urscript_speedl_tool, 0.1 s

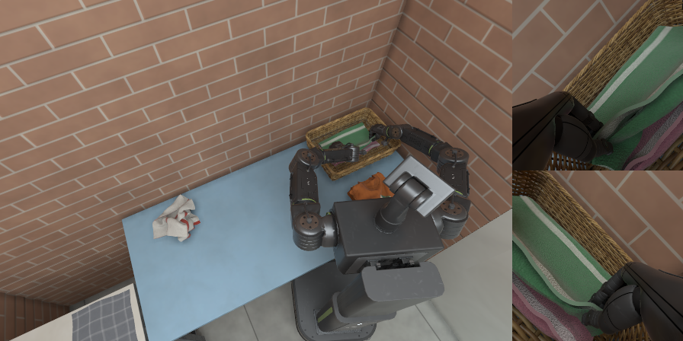R 513 1257 947, -7 99 10, -53 -12 84, 4, tips 14 26 106, 17 42 106, 4 43 106, -11 40 103, -24 40 92. L 319 1257 858, -4 99 12, 29 12 -95, 3, tips 13 -27 106, 18 -43 106, 3 -42 106, -10 -38 102, -23 -40 92. Base. Camera 1328, -6 85 52, 100 7 0

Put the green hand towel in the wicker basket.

speedl(in_tool([-0.007, 0.003, -0.007, 0.00, 0.00, 0.00]), a=5) # right
rq_move(255) # right
set_thumb([0.000, 0.000, 0.000]) # right
set_index([0.000, 0.000, 0.000]) # right
set_middle([0.000, 0.000, 0.000]) # right
set_ring([0.000, 0.000, 0.000]) # right
set_little([0.000, 0.000, 0.000]) # right
speedl(in_tool([0.000, 0.000, 0.000, 0.00, 0.00, 0.00]), a=5) # left
rq_move(255) # left
set_thumb([0.000, 0.000, 0.000]) # left
set_index([0.000, 0.000, 0.000]) # left
set_middle([0.000, 0.000, 0.000]) # left
set_ring([0.000, 0.000, 0.000]) # left
set_little([0.000, 0.000, 0.000]) # left
set_base([0.000, 0.000, 0.00])
